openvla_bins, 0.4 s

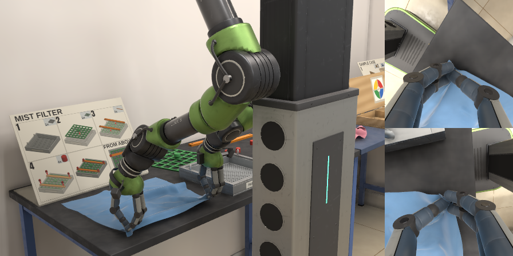R 56 196 1404, 2 97 24, 61 18 -77, 0, tips 0 -9 144, 12 1 145, -12 4 144. L -164 250 1208, 3 97 24, -95 -5 30, 0, tips 0 5 145, 12 -1 146, -12 -5 147. Base. Camera 559, -3 -97 -24

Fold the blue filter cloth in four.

128 128 128 128 128 128 39 128 103 138 128 153 135 128 152 135 128 128 128 128 128 128 36 128 160 140 128 103 136 128 100 136 128 128 128
